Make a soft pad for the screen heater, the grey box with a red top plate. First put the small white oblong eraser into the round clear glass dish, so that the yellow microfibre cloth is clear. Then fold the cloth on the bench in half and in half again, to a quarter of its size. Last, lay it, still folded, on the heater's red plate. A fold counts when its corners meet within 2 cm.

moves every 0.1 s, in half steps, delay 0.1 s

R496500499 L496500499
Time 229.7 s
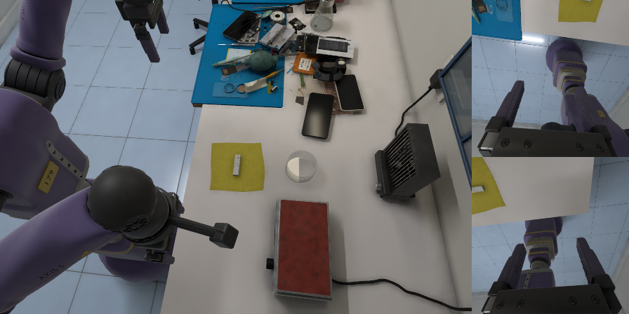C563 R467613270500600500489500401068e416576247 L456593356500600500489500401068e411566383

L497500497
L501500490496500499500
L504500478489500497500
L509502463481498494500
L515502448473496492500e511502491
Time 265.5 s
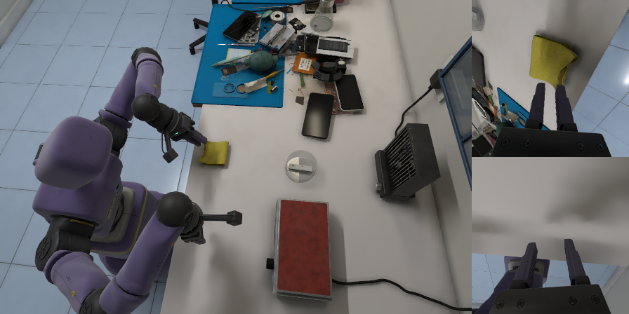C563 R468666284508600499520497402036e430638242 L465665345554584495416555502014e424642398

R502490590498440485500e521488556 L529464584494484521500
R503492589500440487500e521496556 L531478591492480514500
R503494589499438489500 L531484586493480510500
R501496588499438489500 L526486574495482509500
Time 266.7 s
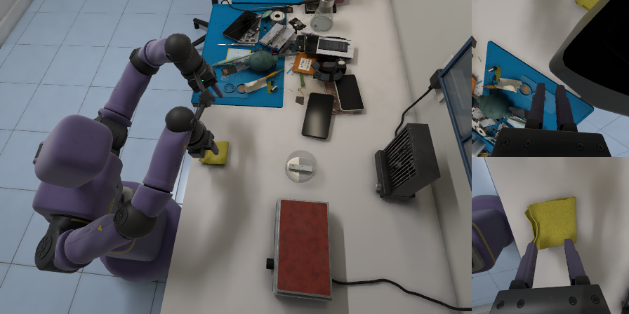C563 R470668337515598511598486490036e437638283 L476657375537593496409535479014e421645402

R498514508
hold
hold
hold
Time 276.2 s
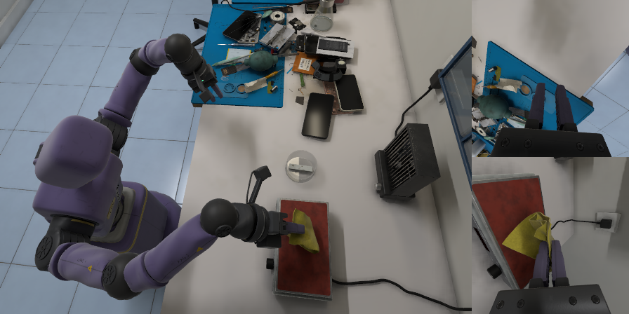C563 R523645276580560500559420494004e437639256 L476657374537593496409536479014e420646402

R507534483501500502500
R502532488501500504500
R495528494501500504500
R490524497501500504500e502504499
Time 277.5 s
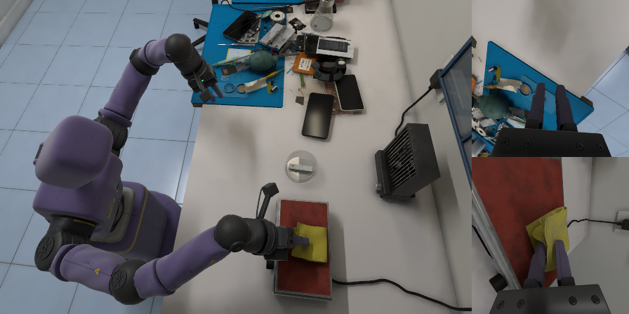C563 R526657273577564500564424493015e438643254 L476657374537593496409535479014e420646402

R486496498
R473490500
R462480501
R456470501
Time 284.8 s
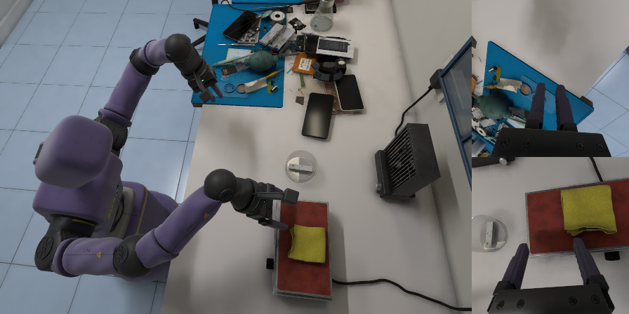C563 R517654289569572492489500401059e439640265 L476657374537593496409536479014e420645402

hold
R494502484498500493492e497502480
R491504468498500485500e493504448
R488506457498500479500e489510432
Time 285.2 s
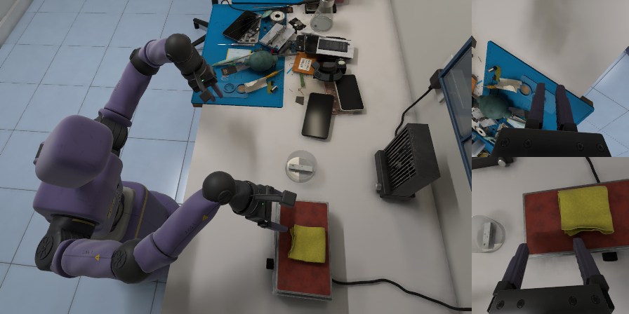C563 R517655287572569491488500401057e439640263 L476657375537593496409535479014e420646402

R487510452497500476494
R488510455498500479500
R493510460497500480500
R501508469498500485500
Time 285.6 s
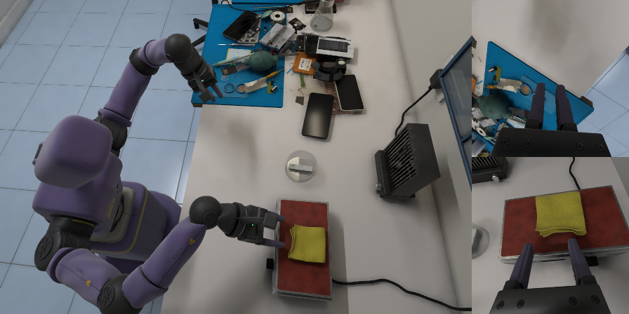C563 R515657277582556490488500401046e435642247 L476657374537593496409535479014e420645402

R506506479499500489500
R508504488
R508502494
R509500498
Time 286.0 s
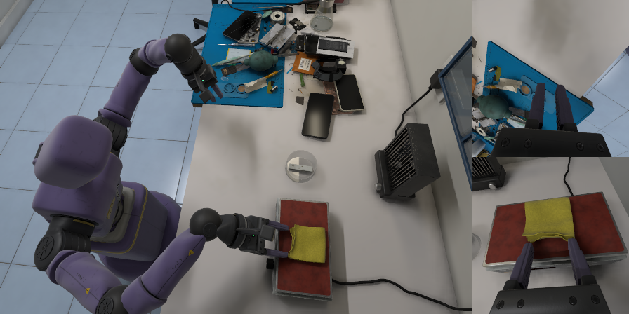C563 R517658274586550490488500401046e434645242 L476657374537593496409535479014e420645402

R507498498
R507498498
R507498498
hold
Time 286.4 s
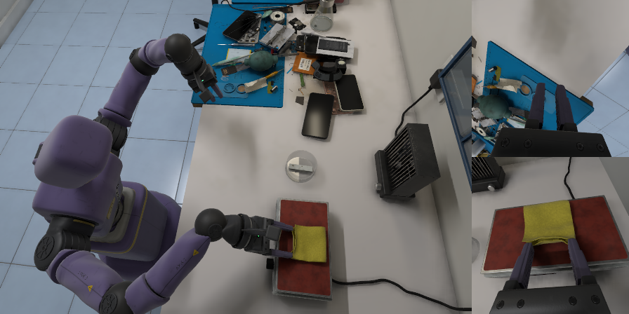C563 R519658273586550490488500401046e435645244 L476657374537593496409536479014e420645402

hold
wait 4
R498498499
hold
hold
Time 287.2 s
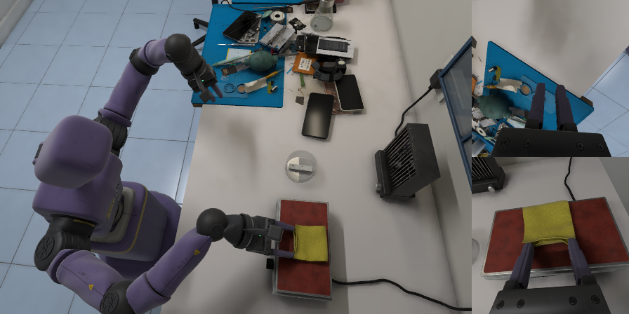C563 R520658274586550490488500401046e435645244 L476657374537593496409535479014e420645402

hold
R486494498501500502500
R473488498502500507514
R473476494502500515500
R478464489503500526500
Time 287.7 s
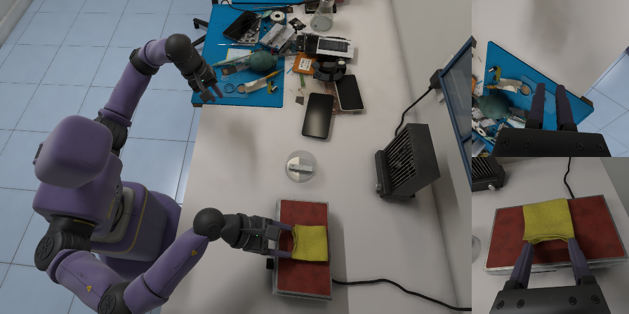C563 R517657274585552490488500401050e434644243 L476657374537593496409535479014e420645402

R479454485504500537500
R477450485505500539500
R481460488505500531500
R486474492503500520500
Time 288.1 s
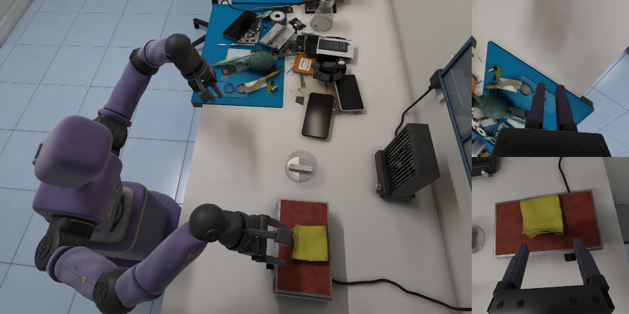C563 R513648271569572492489500401060e434637251 L476657374537593496409536479014e420645402

R489488495501500511500
hold
hold
hold
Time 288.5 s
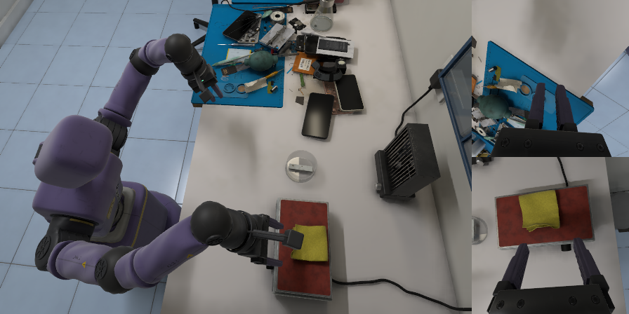C563 R512644270561579494489500401060e435634258 L476657374537593496409535479014e420645402

hold
hold
R494502498
hold
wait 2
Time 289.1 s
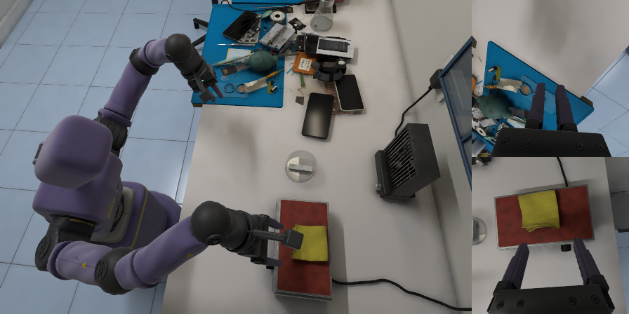C563 R512644270561579493489500401060e435634258 L476657374537593496409535479014e420645402

hold
hold
hold
hold
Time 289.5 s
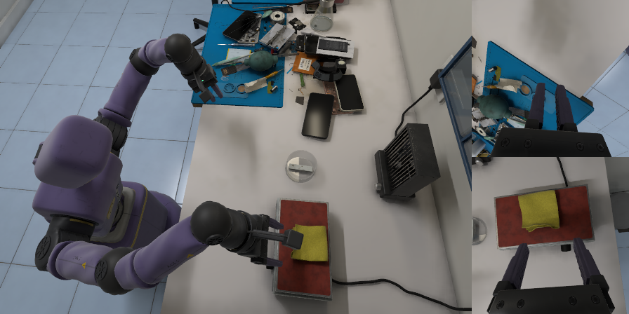C563 R512644270561579493489500401060e435634258 L476657374537593496409535479014e420645402

hold
hold
hold
hold
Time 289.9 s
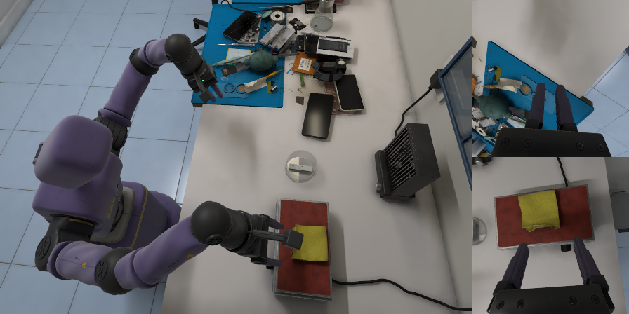C563 R512644270561579493489500401060e435634258 L476657374537593496409535479014e420645402

done
